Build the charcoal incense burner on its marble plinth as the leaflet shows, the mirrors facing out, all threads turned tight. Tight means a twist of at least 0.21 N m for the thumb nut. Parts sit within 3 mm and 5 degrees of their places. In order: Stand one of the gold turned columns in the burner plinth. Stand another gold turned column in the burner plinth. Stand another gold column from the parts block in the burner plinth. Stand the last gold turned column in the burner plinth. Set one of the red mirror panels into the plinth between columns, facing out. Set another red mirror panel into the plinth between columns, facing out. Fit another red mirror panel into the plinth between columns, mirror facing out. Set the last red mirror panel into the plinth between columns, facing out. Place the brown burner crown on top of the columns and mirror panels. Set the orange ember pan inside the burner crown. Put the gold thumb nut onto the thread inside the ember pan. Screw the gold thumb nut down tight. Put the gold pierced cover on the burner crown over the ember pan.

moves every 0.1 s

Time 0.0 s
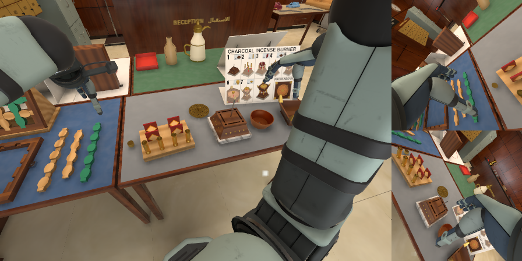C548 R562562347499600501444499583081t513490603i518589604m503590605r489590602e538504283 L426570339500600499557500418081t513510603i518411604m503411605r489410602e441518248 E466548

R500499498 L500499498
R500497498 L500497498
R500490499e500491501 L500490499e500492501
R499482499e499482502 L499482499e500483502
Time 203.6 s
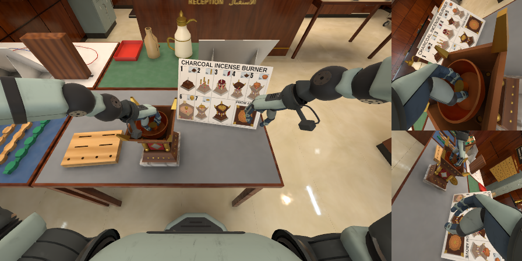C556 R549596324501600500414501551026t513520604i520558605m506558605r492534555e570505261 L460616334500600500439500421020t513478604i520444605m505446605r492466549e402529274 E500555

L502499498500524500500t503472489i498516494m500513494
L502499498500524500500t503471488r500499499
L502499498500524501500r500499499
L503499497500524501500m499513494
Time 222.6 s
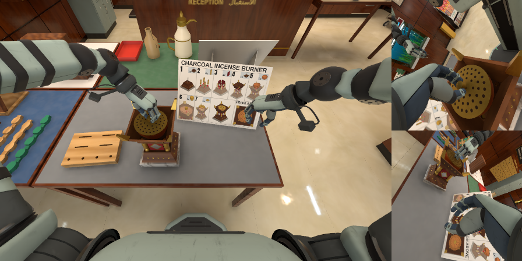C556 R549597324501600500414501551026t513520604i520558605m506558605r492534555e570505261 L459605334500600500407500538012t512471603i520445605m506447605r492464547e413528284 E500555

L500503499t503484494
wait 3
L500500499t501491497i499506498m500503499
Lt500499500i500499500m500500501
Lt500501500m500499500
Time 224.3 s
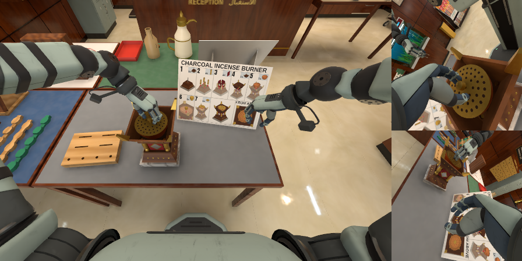C556 R549597324501600500414501551026t513520604i520558605m506558605r492534555e570505261 L459606334500600500407500538032t512483605i520439605m505438605r492466554e413529284 E500555

L501484498t501500500
L494471498
L484459499
L469458498
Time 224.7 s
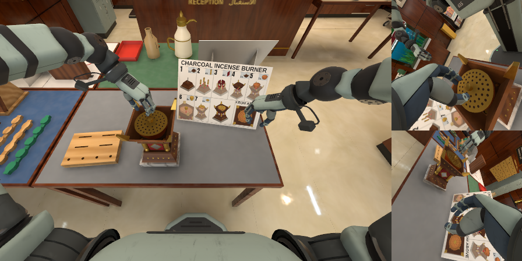C556 R549597324501600500414501551026t513520604i520558605m506558605r492534555e569505261 L455593334500600500407500538032t513483605i520439605m505438605r492466555e412525280 E500555

L454469498
L445479498
L441483498
L444488498
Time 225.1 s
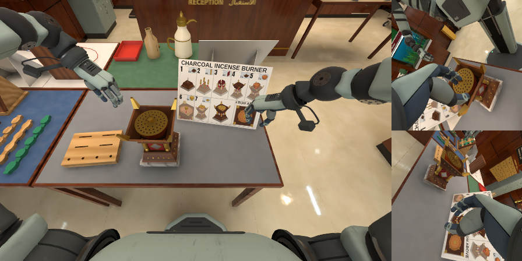C556 R549597324501600500414501551026t513520604i520558605m506558605r492534555e570505261 L432584333501600500407500538032t513483604i520439605m505438605r492466555e409522273 E500555

L449496499
L462505499
L480512499
L493512499
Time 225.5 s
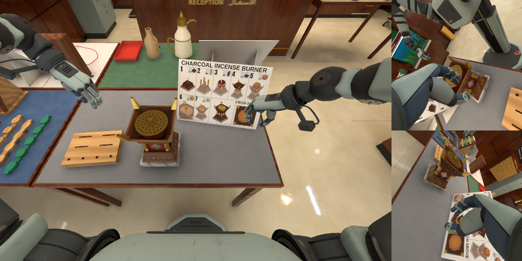C556 R549597324501600500414501551026t513520604i520558605m506558605r492534555e570505261 L419586333501600500407501538032t513483604i520439605m505438605r492466555e407524274 E500555

hold
hold
hold
hold
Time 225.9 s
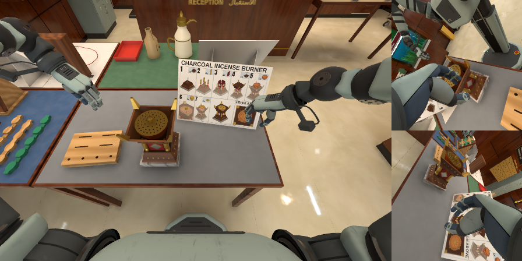C556 R549597324501600500414501551026t513520604i520558605m506558605r492534555e570505261 L418587333500600500407500538032t513483604i520439605m505438605r492466555e407524274 E500555

hold
hold
hold
hold
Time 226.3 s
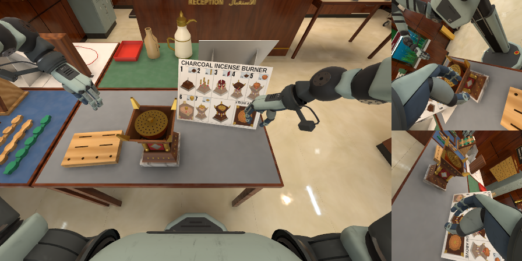C556 R549597324501600500414501551026t513520604i520558605m506558605r492534555e570505261 L418587333500600500407500538032t513483604i520439605m505438605r492466555e407524274 E500555

hold
hold
hold
hold
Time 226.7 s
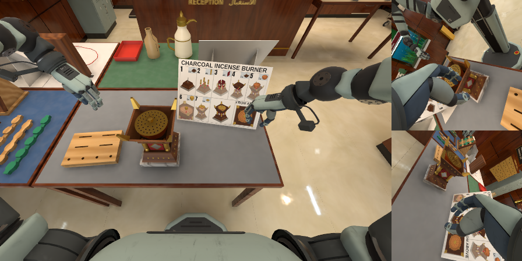C556 R549597324501600500414501551026t513520604i520558605m506558605r492534555e570505261 L418587333500600500407500538032t513483604i520439605m505438605r492466555e407524274 E500555

done
